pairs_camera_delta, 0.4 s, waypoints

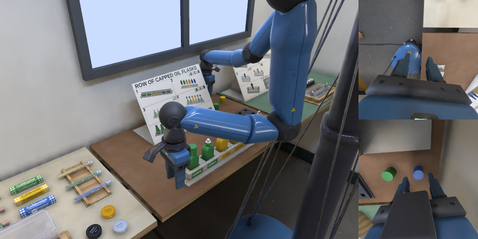R 154 -149 1568, 2 87 49, -74 -32 59, 52. L -11 183 820, 3 87 49, -51 -41 75, 43. Base. Camera 710, -2 -87 -49

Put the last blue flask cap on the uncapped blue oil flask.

R: position x=-2 y=+12 z=+7 rotation rx=+0.3 ry=+0.2 rz=-0.3 grip=-5 | L: position x=+0 y=+0 z=+0 | base forward=+0 left=+0 turn_left=+0.0
